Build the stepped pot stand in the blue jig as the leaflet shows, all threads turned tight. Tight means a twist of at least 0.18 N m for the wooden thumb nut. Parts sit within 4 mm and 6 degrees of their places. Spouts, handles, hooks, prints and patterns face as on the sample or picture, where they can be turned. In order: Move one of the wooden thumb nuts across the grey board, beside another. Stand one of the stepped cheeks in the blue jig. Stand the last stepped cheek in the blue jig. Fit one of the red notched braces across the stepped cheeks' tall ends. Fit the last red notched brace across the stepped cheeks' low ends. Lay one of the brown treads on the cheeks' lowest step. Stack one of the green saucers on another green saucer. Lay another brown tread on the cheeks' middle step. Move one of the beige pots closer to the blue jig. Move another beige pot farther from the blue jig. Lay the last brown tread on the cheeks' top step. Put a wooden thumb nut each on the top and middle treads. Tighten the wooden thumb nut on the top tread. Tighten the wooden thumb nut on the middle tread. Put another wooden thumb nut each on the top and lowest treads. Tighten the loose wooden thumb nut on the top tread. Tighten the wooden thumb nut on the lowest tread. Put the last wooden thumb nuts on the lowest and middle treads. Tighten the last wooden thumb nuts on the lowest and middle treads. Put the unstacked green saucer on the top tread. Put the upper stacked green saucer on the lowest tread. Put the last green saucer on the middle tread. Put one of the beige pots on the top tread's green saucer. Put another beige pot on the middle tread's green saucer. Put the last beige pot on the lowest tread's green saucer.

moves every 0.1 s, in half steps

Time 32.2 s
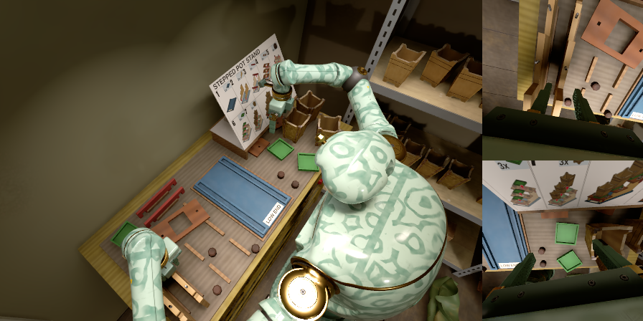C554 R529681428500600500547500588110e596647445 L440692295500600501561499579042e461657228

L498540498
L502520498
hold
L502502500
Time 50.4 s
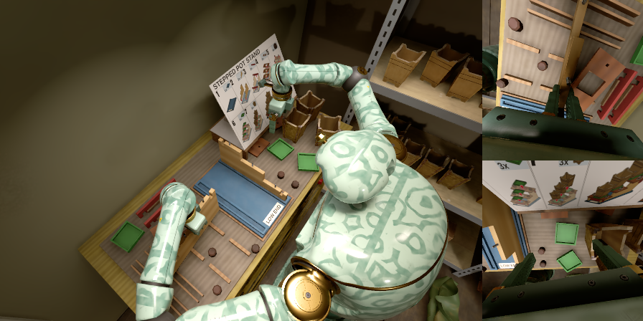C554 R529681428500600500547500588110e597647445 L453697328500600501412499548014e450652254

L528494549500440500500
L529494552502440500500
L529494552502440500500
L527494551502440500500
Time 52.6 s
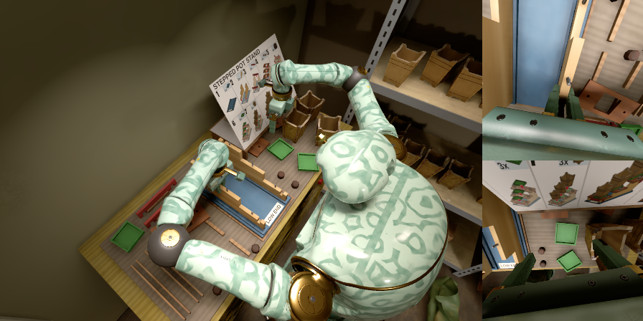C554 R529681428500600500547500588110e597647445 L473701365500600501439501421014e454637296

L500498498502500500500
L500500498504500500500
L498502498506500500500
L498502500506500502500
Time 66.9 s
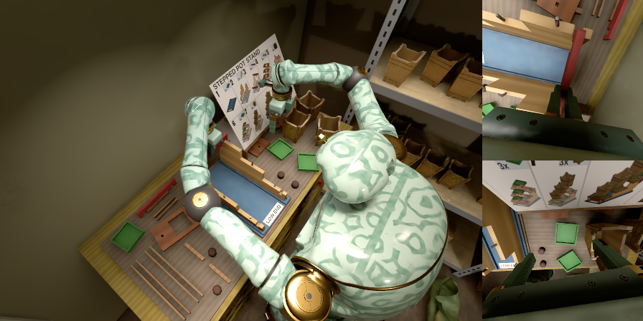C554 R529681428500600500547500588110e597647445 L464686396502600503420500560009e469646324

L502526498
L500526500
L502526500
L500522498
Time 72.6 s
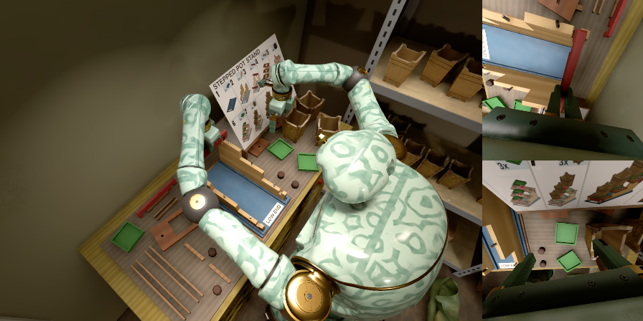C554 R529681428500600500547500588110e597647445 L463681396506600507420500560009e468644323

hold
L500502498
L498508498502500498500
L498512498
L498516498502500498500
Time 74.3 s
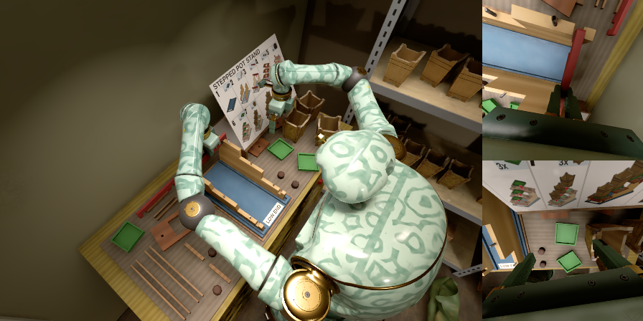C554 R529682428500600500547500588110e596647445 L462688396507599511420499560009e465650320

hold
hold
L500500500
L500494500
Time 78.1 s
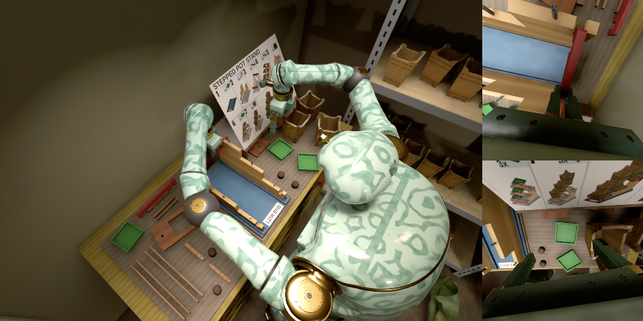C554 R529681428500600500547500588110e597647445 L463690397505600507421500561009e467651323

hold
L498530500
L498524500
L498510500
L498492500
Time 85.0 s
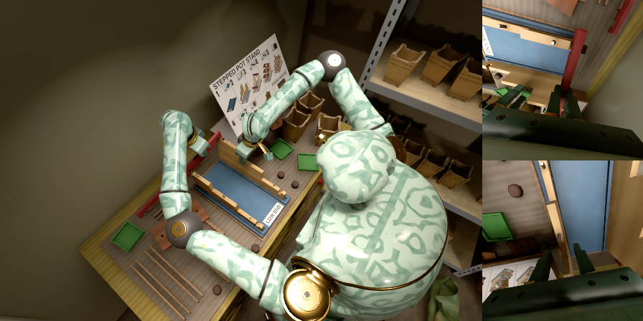C554 R497695394484598514438501421042e563618424 L459680391520595524421501561009e458651310

hold
R500504500
R498510500
R496524504500502502500
R494536506
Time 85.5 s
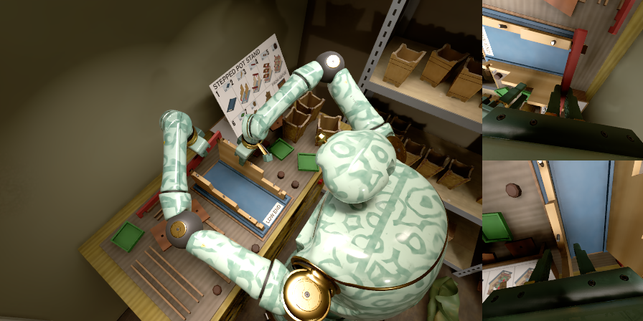C554 R496697394484598514438501422042e562619424 L459680391520595524421501561009e458651310

R496538506
R496532504
R498522502
R498512500
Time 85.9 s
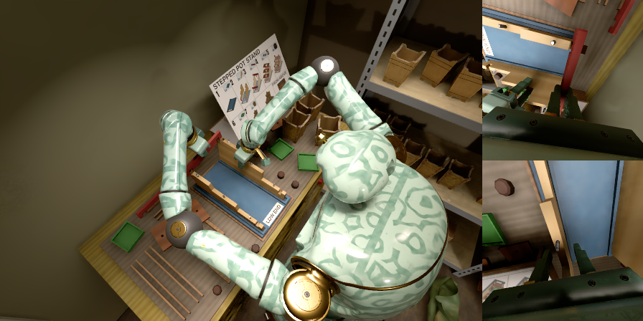C554 R495704395484598514438501422042e560623425 L459680391520595524421501561009e458651310

R500506500
hold
hold
R502498500500500502460
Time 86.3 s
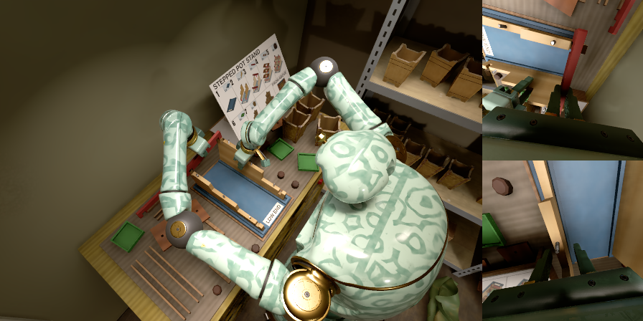C554 R495705395484598514438501422042e559624425 L459680391520595524421501561009e458651310

R500498500500500502460
R500498500500500500466
hold
hold
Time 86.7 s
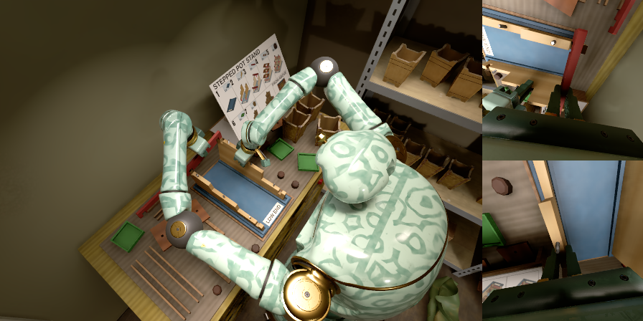C554 R495705396483598514438500422014e560624426 L459680391520595524421501561009e458651310

hold
R502496498
R504494496
R506494494
R508494492
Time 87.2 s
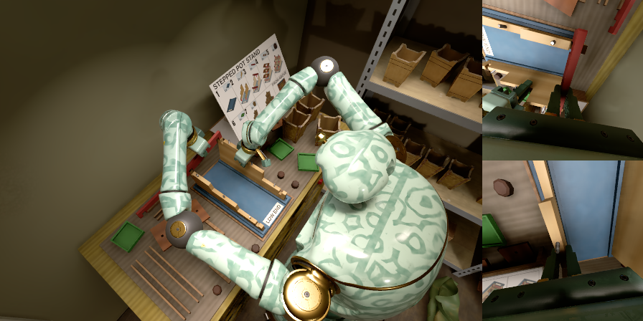C554 R495705395483598514438500422014e560624426 L459680391520595524421501561009e458651310

R508496492
R508498492
hold
R502500498498500498500
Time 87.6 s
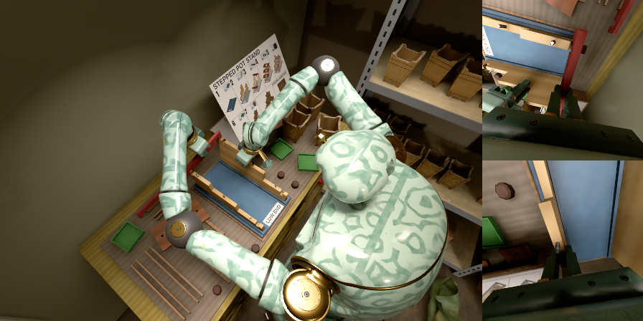C554 R496705394483598514438500422014e560623425 L459680391520595524421501561009e458651310

R502504498496500496500
R502506498
R500506500498500496500
R500506500498500496500
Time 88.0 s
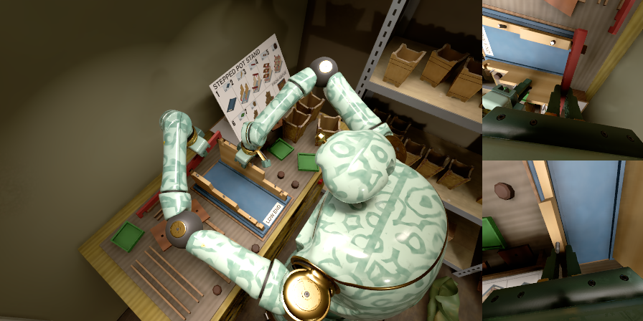C554 R496706394486598512438501422014e559624426 L459680391520595524421501561009e458651310

hold
R502500498
hold
hold
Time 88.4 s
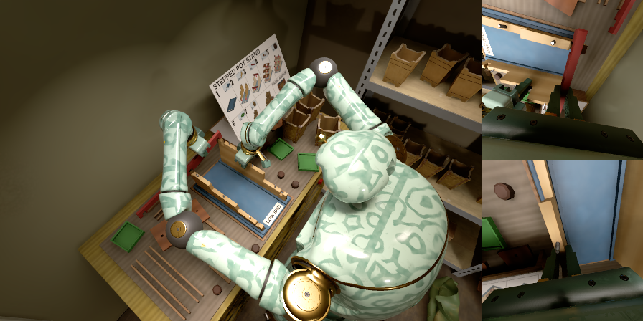C554 R496707394486598512438501422014e559625426 L459680391520595524421501561009e458651310

R502500498498500500527 L502502500502500500500
L502504500504502500500
L500504500
L500504500
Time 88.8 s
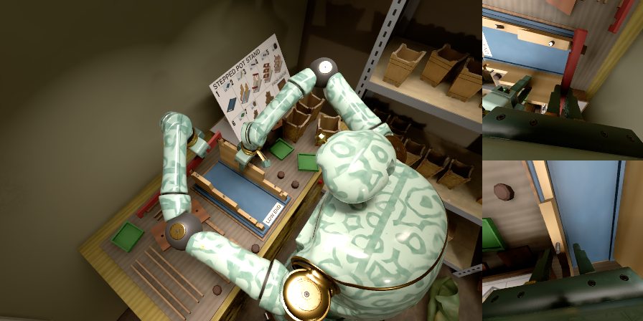C554 R496707394486598511438500422041e559625426 L459681391520594526422500562009e457652309

L502506500
L504510500
L504514500
L504518502
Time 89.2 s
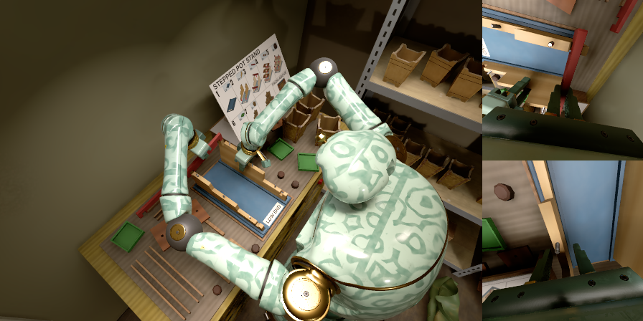C554 R496707394486598511438500422041e559625426 L459683391520594526421500562009e457654309

L502518502
L502514502
L502512500
L504510500
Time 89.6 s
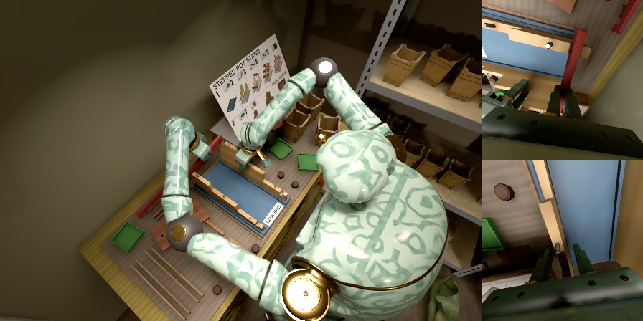C554 R496707394486598511438500422041e559625426 L459686391520595525421500562009e457656309

R500500500 L502510500
L502506500
hold
hold
L500498500
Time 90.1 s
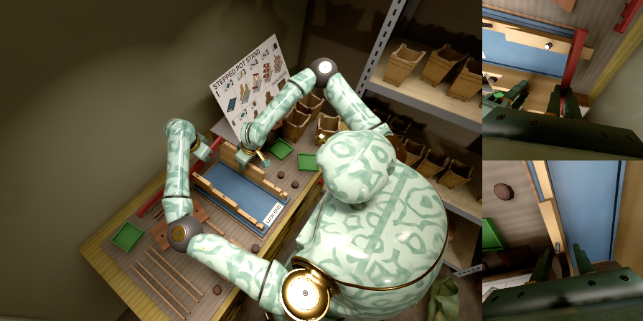C554 R496707394486598511438500422041e559625426 L460688392520594526421500562009e457657309

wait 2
L502498500
L504500502
L506500504500500502500
L508500506498500502500
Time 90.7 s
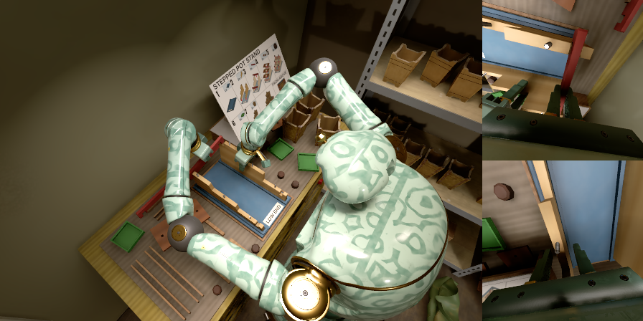C554 R496707394486598511438500422041e559625426 L460688392520595526421500562009e458657309

L508500508496500504500
L509500510496500504500
L509502510496500504500
L508502508496500504500
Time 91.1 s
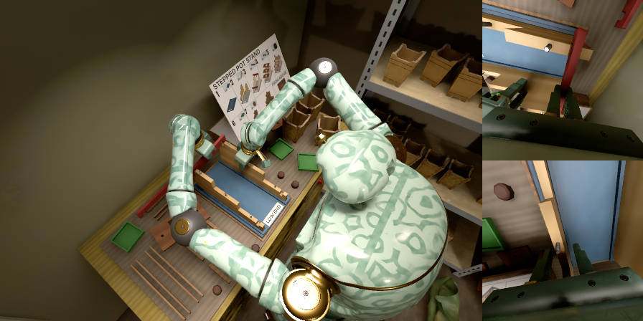C554 R496707394486598511438500422041e559625426 L462688394518596523421500562009e460656313

L508502506496500504500
L508502506496500504500
L506502506496500504500
L504502504494500506500
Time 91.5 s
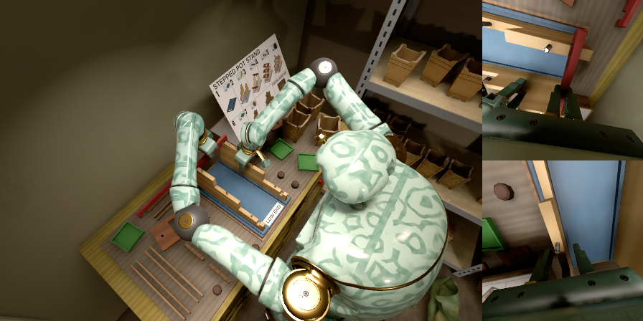C554 R496707394486598511438500422041e559625426 L463689396515597519421500562009e461655316

L502502500494500506500
L500502500496500504500
L502502500496500504500
L502504500496500504500
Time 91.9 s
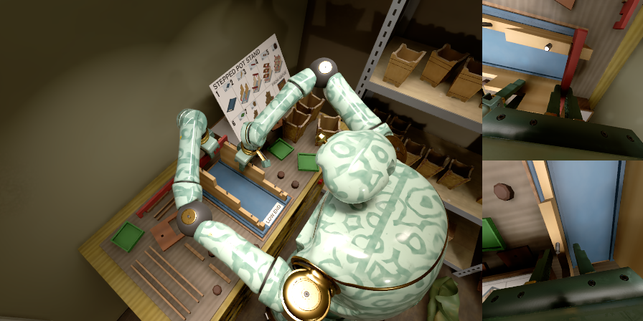C554 R496707394486598511438500422041e559625426 L463690396512598516421500562009e463654318

L502504500496500504500
L500502498496500504500
hold
hold
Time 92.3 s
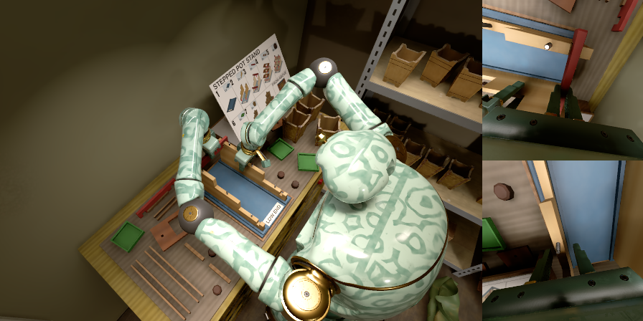C554 R496707394486598511438500422041e559625426 L463691396510599513421500562009e464653319

L500502498498500500500
L500506496496500502500
L500512498
L500514498
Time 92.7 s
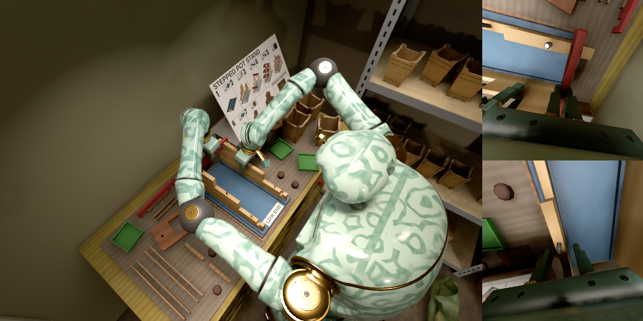C554 R496707394486598511438500422041e559625426 L463692396509599511421500562009e464654319

L500512498
L502506498
L502504498
hold
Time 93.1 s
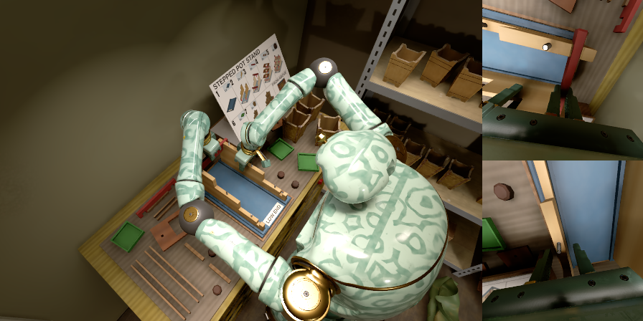C554 R496707394486598511438500422041e559625426 L463694396510599512421500561009e464655319

hold
L500502498498500502527
L500500498
hold
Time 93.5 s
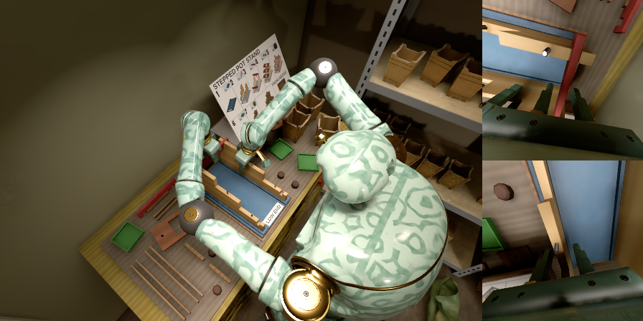C554 R496707394486598511438500422041e559625426 L463694396509599512421500561036e464655319

L500496500498500500500
hold
hold
hold
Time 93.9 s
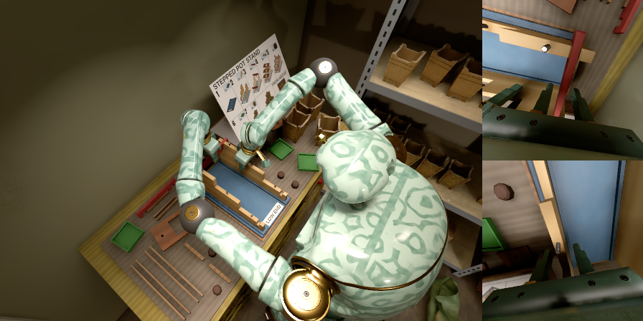C554 R496707394486598511438500422041e559625426 L463694396509599511421501561036e464654320

hold
hold
hold
hold
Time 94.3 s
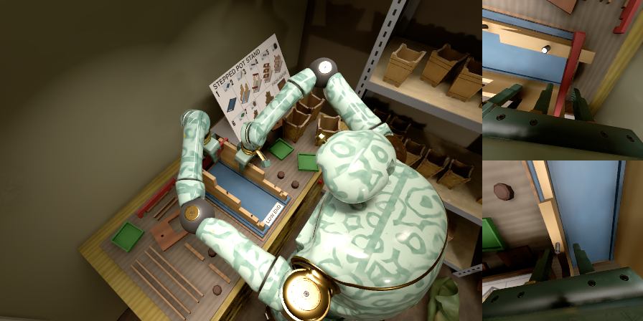C554 R496707394486598511438500422041e559625426 L463694396509599511421501561036e464654320

R500486500 L502496498
R500470500 L502490498
R502448498 L500478498
R502430498500498500500 L500466500
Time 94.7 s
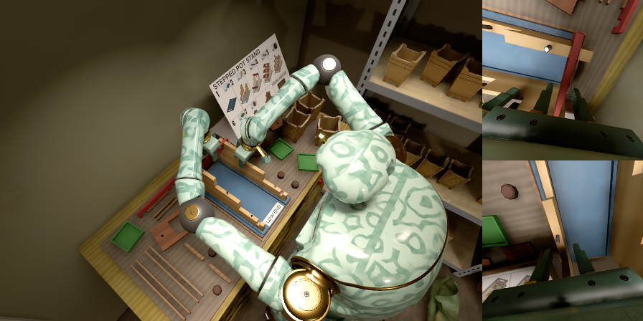C554 R496699394486598511438500422041e561622425 L463691396509599511421501561036e464653320

R510414506500492496500 L500464500
R519408517498488492500 L502470498
R536424538497482490500 L502480498
R555446557495478490500 L500490500
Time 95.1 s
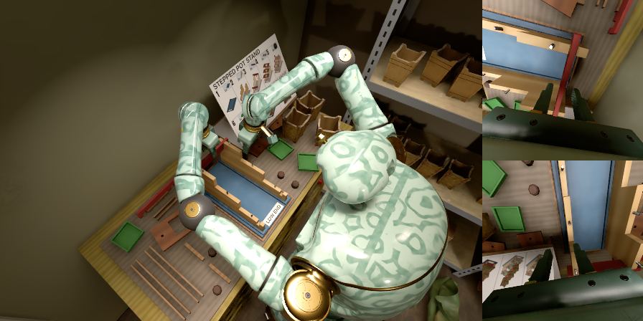C554 R500683398489599509445502417041e569615426 L463686396509599511421501561036e465649320

R568476572495476488500
R572496576495476488500
R572510576495476488500
R570514574495478490500
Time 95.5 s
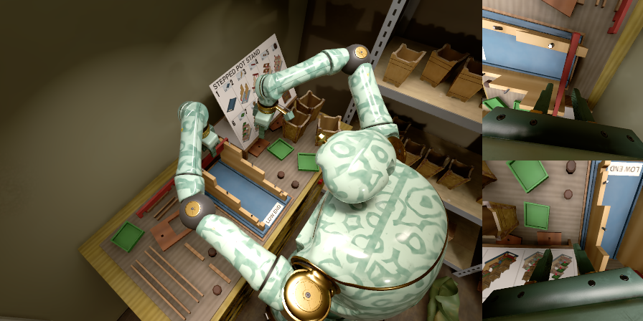C554 R516681416496600503462501408041e585620435 L463686396509599511421501561036e465649320

R559514563496482492500 L502498498
R546512548496488494500
R529510529
R515506515
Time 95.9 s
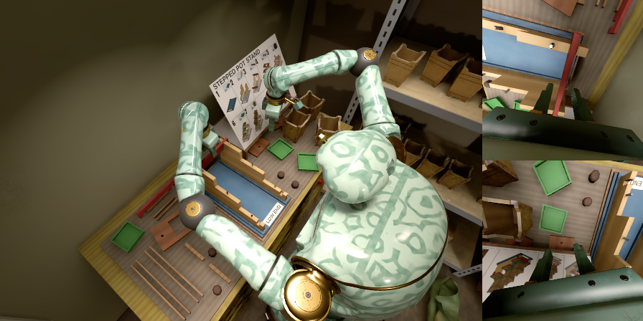C554 R524683425499600500469500405041e595626439 L463685396509599511421501561036e465649320

hold
hold
R502498500
hold
hold
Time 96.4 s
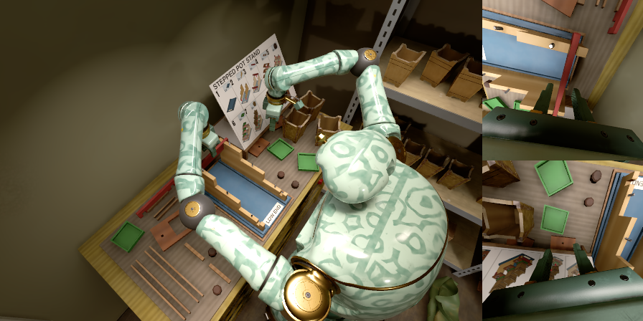C554 R525684425500600500469500405041e596626439 L463685396509599511421501561036e465649320

R500496498 L500496500
Re498504500 Le496500500
Re500510500 Le490506499
Re500516502 Le488512501
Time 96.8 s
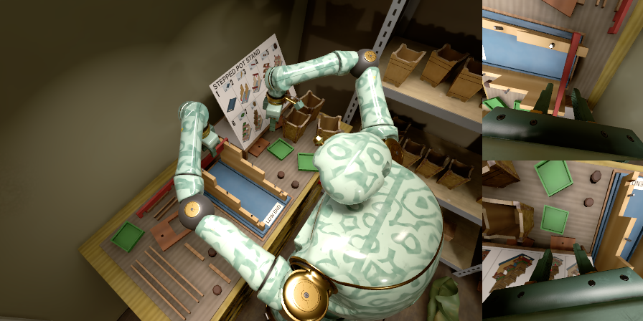C554 R524683425500600500469500405041e596627439 L463686396509599511421501561036e464650320

Re500518502 Le488512501
Re500520502 Le488514503
Re498522502 Le488516503
Re498520502 Le490514503
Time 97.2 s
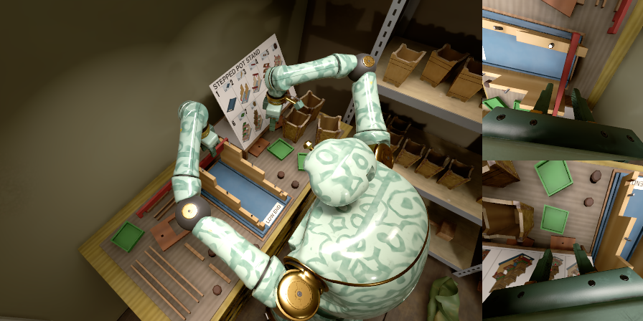C554 R524683425500600500469500405041e596631440 L463685396509599511421501561036e462653321

R500500500e498516502 Le492510504
Re498512500 L502500498e494508502
hold
hold
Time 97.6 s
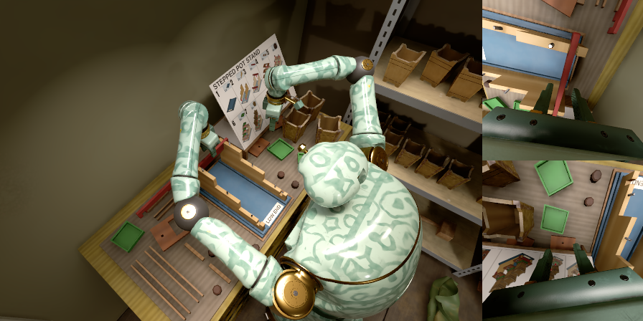C554 R524683425500600500469500405041e595634440 L463685396509599511421501561036e460655322

hold
hold
hold
hold
